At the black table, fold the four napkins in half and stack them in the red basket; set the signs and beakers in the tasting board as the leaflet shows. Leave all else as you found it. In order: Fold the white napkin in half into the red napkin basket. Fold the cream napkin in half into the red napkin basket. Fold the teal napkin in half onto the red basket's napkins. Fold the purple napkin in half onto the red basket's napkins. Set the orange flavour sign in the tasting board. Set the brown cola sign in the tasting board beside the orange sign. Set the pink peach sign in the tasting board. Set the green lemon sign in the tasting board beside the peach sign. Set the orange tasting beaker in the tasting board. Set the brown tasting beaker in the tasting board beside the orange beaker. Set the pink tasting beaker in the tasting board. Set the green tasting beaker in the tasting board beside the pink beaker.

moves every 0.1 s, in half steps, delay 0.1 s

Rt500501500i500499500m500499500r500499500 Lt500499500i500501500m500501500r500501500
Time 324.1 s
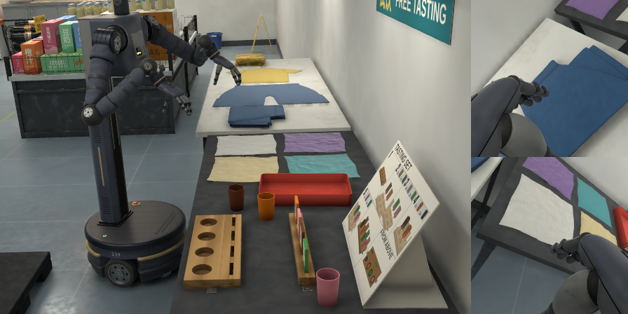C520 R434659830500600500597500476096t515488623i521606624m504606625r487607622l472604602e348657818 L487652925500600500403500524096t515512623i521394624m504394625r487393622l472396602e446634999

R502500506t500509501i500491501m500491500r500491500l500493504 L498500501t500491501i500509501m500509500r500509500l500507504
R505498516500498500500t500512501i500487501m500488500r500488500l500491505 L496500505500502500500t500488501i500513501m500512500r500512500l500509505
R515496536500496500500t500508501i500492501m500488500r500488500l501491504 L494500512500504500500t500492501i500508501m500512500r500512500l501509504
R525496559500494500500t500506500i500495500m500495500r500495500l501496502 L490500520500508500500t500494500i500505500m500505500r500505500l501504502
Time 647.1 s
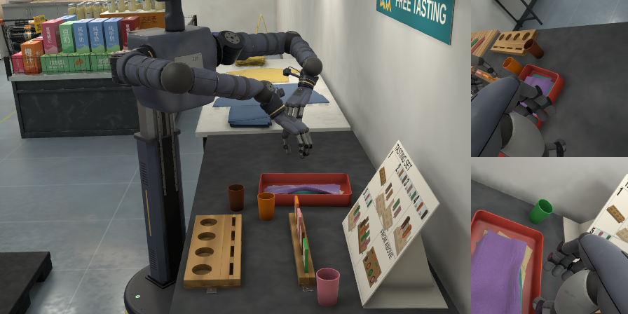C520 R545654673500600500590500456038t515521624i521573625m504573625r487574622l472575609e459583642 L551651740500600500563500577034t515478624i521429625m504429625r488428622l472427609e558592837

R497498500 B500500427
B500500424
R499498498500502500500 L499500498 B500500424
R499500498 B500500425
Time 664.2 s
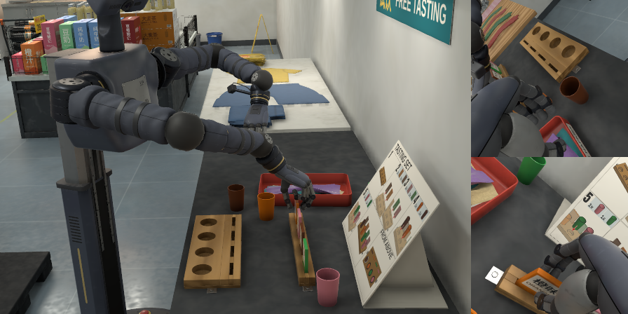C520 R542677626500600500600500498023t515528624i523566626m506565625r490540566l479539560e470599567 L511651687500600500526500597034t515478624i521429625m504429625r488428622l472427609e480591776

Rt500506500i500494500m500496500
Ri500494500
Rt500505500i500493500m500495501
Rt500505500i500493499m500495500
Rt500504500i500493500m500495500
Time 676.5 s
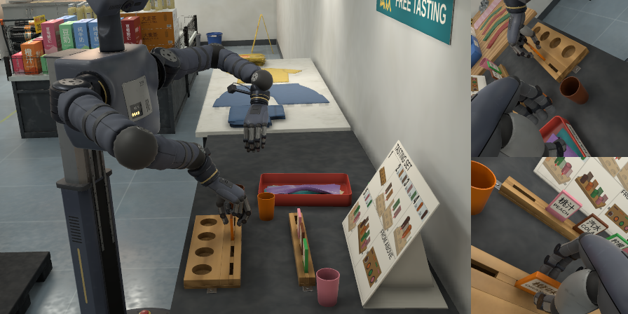C520 R495677604498600500599502488024t515527625i524566626m507566626r490540563l479539556e446598536 L511651687500600500526500597034t515478624i521429625m504429625r488428622l472427609e480592776

Rr500500502l500500502
hold
Rl500500502
hold
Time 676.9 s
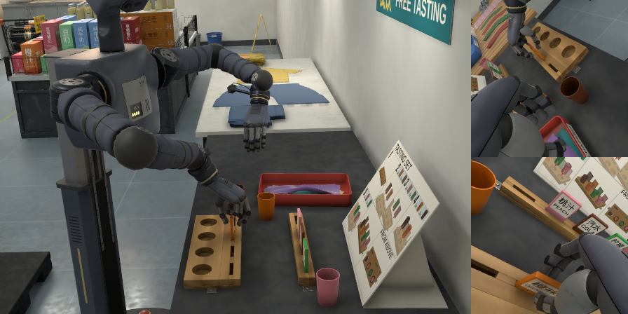C520 R495677604498600500599502488024t515527624i523566626m507566626r490540566l478539559e446598536 L511651687500600500526500597034t515478624i521429625m504429625r488428622l472427609e480592776

hold
hold
hold
hold
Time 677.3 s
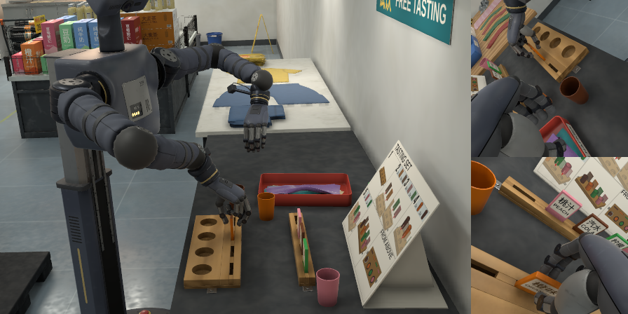C520 R495677604498600500599502488024t515527624i523566626m507566626r490540566l478539560e446598536 L511651687500600500526500597034t515478624i521429625m504429625r488428622l472427609e480592776

hold
hold
hold
R500496500
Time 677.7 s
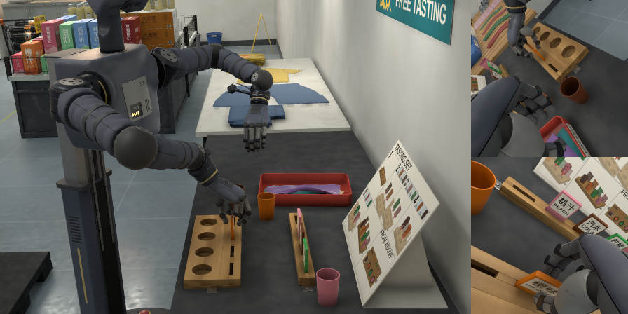C520 R495677604498600500599502488024t515527624i523566626m507566626r490540566l478539560e446598536 L511651687500600500526500597034t515478624i521429625m504429625r488428622l472427609e480592776

R500492500
R500486500
R500482500
R500474500
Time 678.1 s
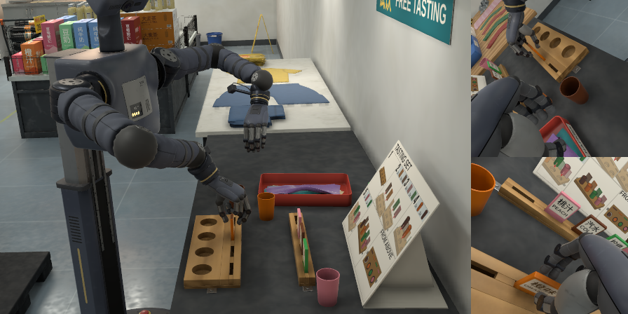C520 R495676604498600500599502488024t515527624i523566626m507566626r490540566l478539560e446597536 L511651687500600500526500597034t515478624i521429625m504429625r488428622l472427609e480592776

R500468500
R500464500
R503464498
R511464494e498474497
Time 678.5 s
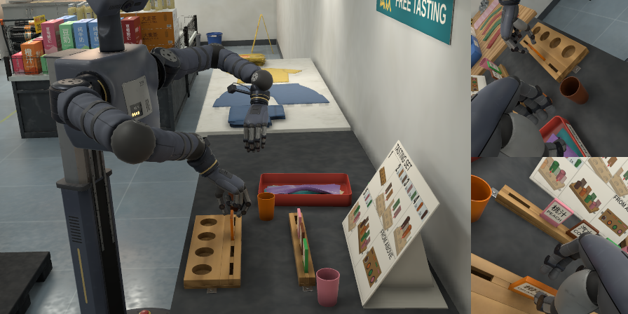C520 R495669604498600500599502488024t515527624i523566626m507566626r490540566l478539560e445593535 L511651687500600500526500597034t515478624i521429625m504429625r488428622l472427609e480592776

R519470488502500499500e495470494
R526476485500500497500
R529482482500498497500
R533486480
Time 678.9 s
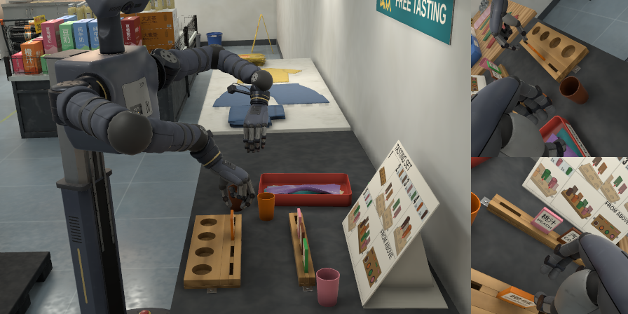C520 R499663602499600500599501488024t515527624i523566626m507566626r490540566l478539560e445588534 L511651687500600500526500597034t515478624i521429625m504429625r488428622l472427609e480593776

R533494480
R534496482
R537498482
R537498482
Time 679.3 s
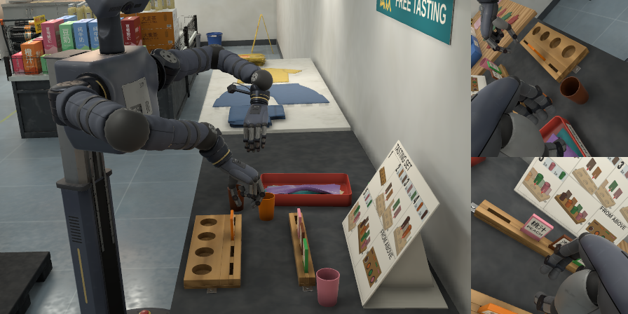C520 R506661598500600500599500489024t515527624i523566626m507566626r490540566l478539560e443586533 L511651687500600500526500597034t515478624i521429625m504429625r488428622l472427609e480593776

R535498483e506492505
R535498483e506492505
R535500483e505496504
R535502483e505500504
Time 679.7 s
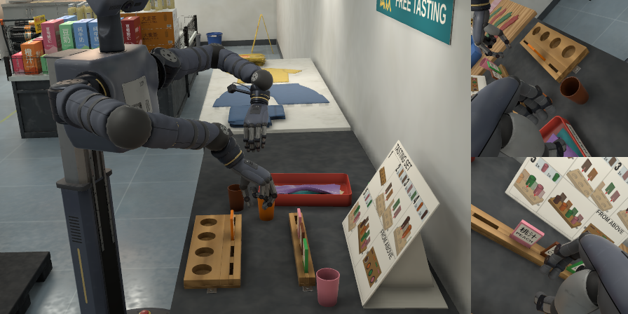C520 R514661594500600500599500489024t515527624i523566626m507566626r490540566l478539560e445585534 L511651687500600500526500597034t515478624i521429625m504429625r488428622l472427609e480592776

R536498485e506498505
R536498485e509496508 Le500496500
R536500485e512496509
R536498485 Le500494500
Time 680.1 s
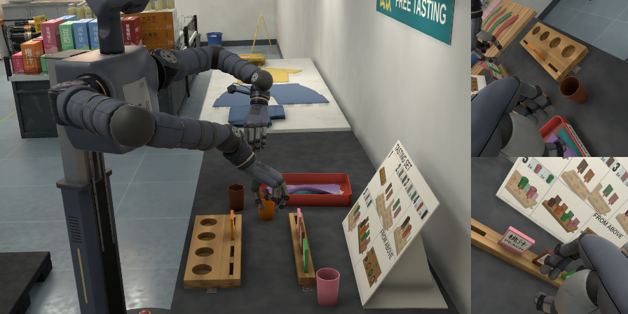C520 R521661591500600500599500489024t515527624i523566626m507566626r490540566l478539560e446585535 L511651687500600500526500597034t515478624i521429625m504429625r488428622l472427609e480592776

R535502483
R535500483
R538496483e514496512
R536502485e514496512 Le500500500
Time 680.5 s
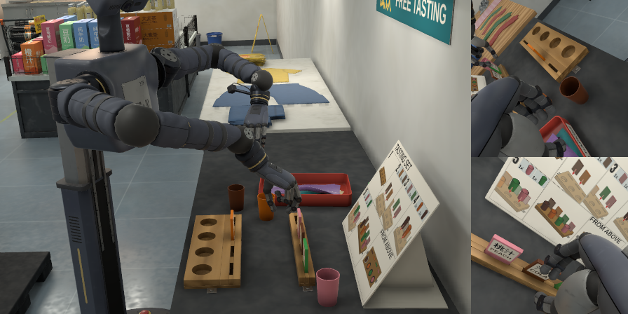C520 R529661587500600500599500489024t515527624i523566626m507566626r490540566l478539560e448585537 L511651687500600500526500597034t515478624i521429625m504429625r488428622l472427609e480592776

R535506486
R535510486
R535512486
R526522488
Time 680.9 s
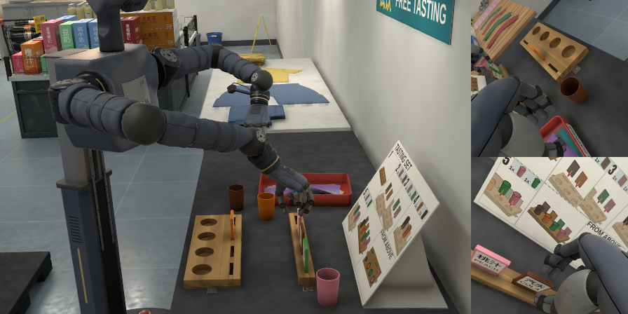C520 R537662584500600500599500489024t515527624i523566626m507566626r490540566l478539560e452586540 L511651687500600500526500597034t515478624i521429625m504429625r488428622l472427609e480592776

R519528493
R511534494
R504538499
R500536500e505518506
